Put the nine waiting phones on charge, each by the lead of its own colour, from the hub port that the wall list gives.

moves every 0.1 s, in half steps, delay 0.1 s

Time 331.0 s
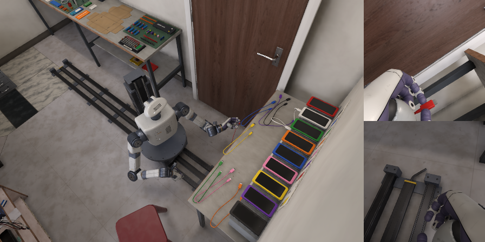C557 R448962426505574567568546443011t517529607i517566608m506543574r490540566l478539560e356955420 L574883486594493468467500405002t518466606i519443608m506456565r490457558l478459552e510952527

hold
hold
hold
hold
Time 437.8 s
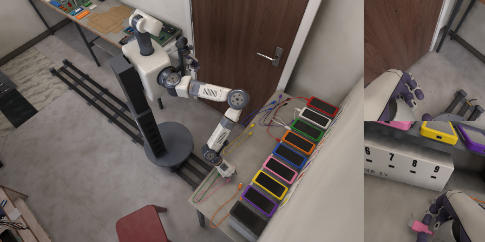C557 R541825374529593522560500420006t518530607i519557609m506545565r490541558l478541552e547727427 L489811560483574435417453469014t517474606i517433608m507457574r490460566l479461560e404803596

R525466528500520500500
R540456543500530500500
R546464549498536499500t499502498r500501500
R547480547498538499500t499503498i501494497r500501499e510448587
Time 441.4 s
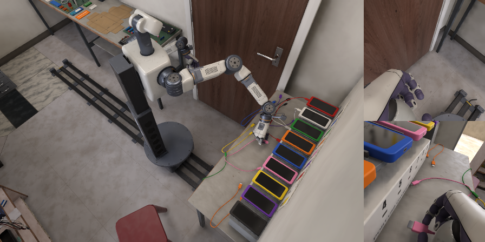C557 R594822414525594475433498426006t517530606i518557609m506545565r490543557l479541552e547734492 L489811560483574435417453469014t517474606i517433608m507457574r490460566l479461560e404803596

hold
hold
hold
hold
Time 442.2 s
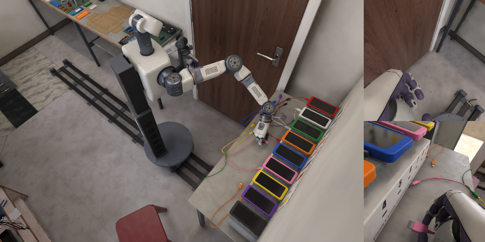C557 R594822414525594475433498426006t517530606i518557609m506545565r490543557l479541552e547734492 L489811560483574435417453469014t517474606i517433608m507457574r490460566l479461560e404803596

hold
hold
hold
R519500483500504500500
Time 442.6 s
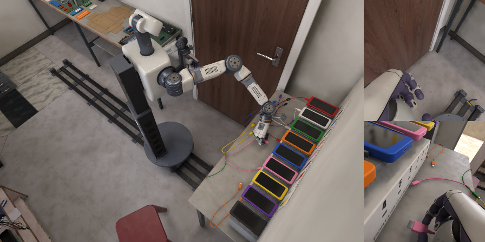C557 R594822414525594475433498426006t517530606i518557609m506545565r490543557l479541552e547734492 L489811560483574435417453469014t517474606i517433608m507457574r490460566l479461560e404803596

R536500470500506500500
R538502466
R528502475500502500500
R515500486498502499500
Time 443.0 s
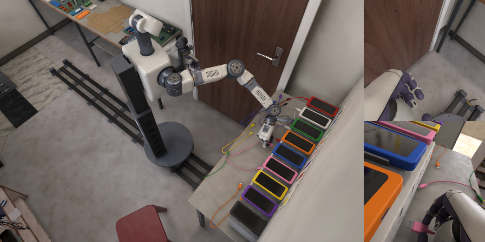C557 R600822409524594474431498428006t517530606i518557609m506545565r490543557l479541552e549737485 L489811560483574435417453469014t517474606i517433608m507457574r490460566l479461560e404803596

hold
hold
hold
hold
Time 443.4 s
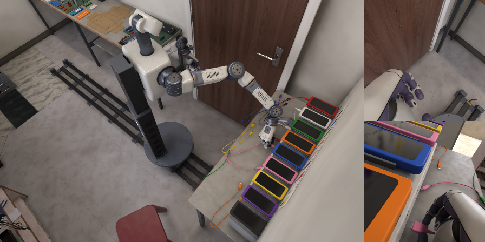C557 R601822408524593473430497429006t517530606i518557609m506545565r490543557l479541552e550738483 L489811560483574435417453469014t517474606i517433608m507457574r490460566l479461560e404803596

hold
hold
R499498502
hold
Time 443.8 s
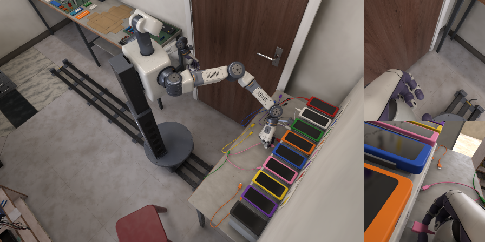C557 R601822408524593473430498429006t517530606i518557609m506545565r490543557l479541552e550738483 L489811560483574435417453469014t517474606i517433608m507457574r490460566l479461560e404803596

hold
hold
hold
hold
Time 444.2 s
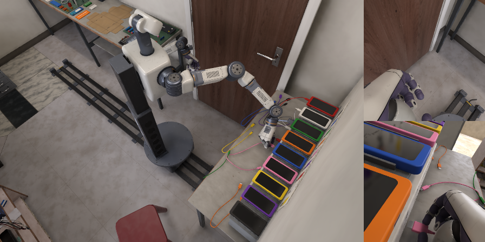C557 R601822408524593473430498429006t517530606i518557609m506545565r490543557l479541552e549738483 L489811560483574435417453469014t517474606i517433608m507457574r490460566l479461560e404803596

Rt501501499r500499501l500500501
hold
hold
hold
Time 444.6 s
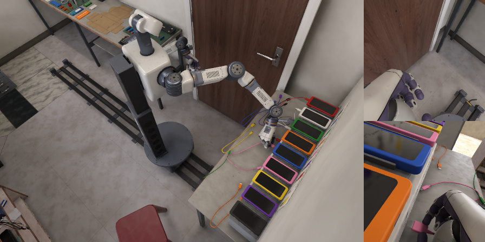C557 R601822408524593473430498429006t518530606i518557609m506545565r490542558l478541553e549738483 L489811560483574435417453469014t517474606i517433608m507457574r490460566l479461560e404803596

hold
hold
hold
hold
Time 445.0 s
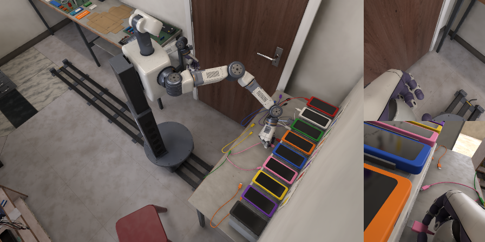C557 R601822408524593473430498429006t518530606i518557609m506545565r490542558l478541553e549738483 L489811560483574435417453469014t517474606i517433608m507457574r490460566l479461560e404803596

hold
hold
hold
hold
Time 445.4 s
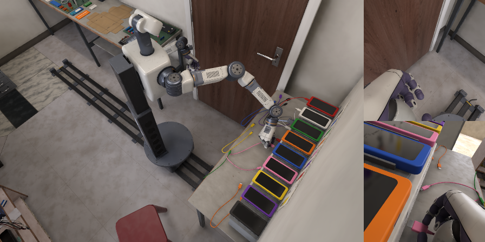C557 R601822408524593473430498429006t518530606i518557609m506545565r490542558l478541553e549738483 L489811560483574435417453469014t517474606i517433608m507457574r490460566l479461560e404803596

hold
hold
hold
R503500499501498503500
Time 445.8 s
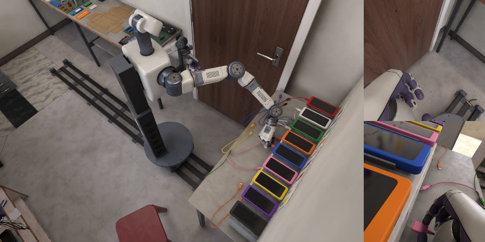C557 R601822408524593473430498429006t518530606i518557609m506545565r490542558l478541553e549738483 L489811560483574435417453469014t517474606i517433608m507457574r490460566l479461560e404803596

R504500498502498504500
R505502496502498501500
R505500496
R505500496
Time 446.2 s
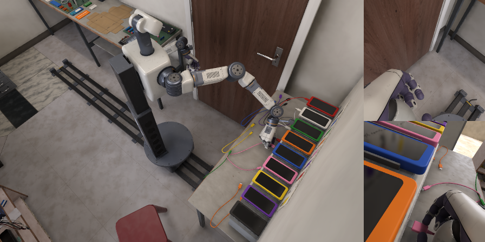C557 R602822407523594474431497428006t518530606i518557609m506545565r490542558l478541553e550738482 L489811560483574435417453469014t517474606i517433608m507457574r490460566l479461560e404803596

R505500496
R505500496
hold
Rt500503499i501494496r500501499
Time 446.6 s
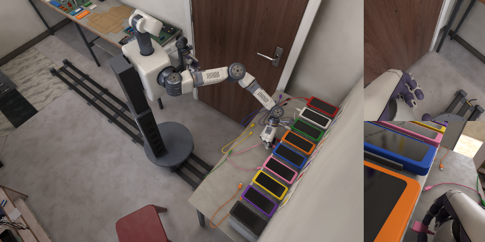C557 R603822407523594474431497428006t518530606i518557609m506545565r490542558l478541553e550738481 L489811560483574435417453469014t517474606i517433608m507457574r490460566l479461560e404803596

Ri501493496m500500499l500500499
Rt500504498i501492495r500501498
Rt501504497i502491494m500500498l500501499
Rt501505497i502490494l500501499
Rt501508496i503487492
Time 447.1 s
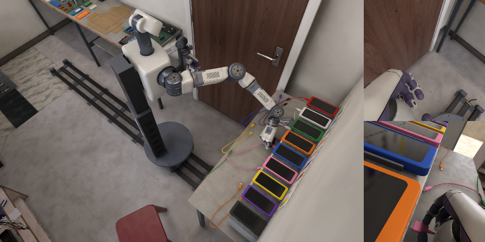C557 R603822407524594474431497428005t517531607i518558609m506545564r490543557l478541552e550738481 L489811560483574435417453469014t517474606i517433608m507457574r490460566l479461560e404803596

Rt502518490i505479484m500500502r500500501l501499501
R504500498t504527481i508472474m500500501
R506500497t504528480i508471473r499500500l501500500
R508500493t504530479i508469472m500500499
